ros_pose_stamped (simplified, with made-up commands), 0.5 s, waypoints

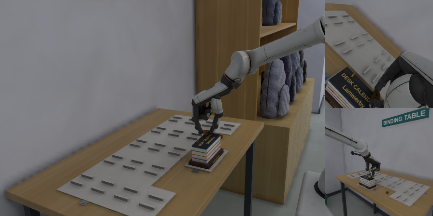R 538 -16 102, 0 1 -100, 98 19 0, 9, tips 21 45 177, 22 88 179, 9 63 100, -14 58 89, -30 57 80. Base. Camera 137 1026 542, 47 -83 -30, -88 -48 -5
pose: {position: {x: 0.5377, y: -0.0161, z: 0.1018}, orientation: {x: -0.637, y: -0.771, z: -0.004, w: 0.004}}
gripper: {position: 0.0095}
thumb: {thumb_x: 0.0208, thumb_y: 0.0446, thumb_z: 0.1766}
index: {index_x: 0.0225, index_y: 0.0879, index_z: 0.1786}
middle: {middle_x: 0.0092, middle_y: 0.0628, middle_z: 0.0997}
ring: {ring_x: -0.0140, ring_y: 0.0579, ring_z: 0.0891}
little: {little_x: -0.0304, little_y: 0.0571, little_z: 0.0800}
base: {forward: 0.0000, left: 0.0000, turn_left: 0.000}

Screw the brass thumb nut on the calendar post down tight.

pose: {position: {x: 0.5377, y: -0.0162, z: 0.1018}, orientation: {x: -0.637, y: -0.771, z: -0.004, w: 0.004}}
gripper: {position: 0.0000}
thumb: {thumb_x: 0.0030, thumb_y: 0.0524, thumb_z: 0.1762}
index: {index_x: 0.0396, index_y: 0.0806, index_z: 0.1783}
middle: {middle_x: 0.0091, middle_y: 0.0627, middle_z: 0.0989}
ring: {ring_x: -0.0141, ring_y: 0.0580, ring_z: 0.0883}
little: {little_x: -0.0302, little_y: 0.0575, little_z: 0.0796}
base: {forward: 0.0000, left: 0.0001, turn_left: 0.000}
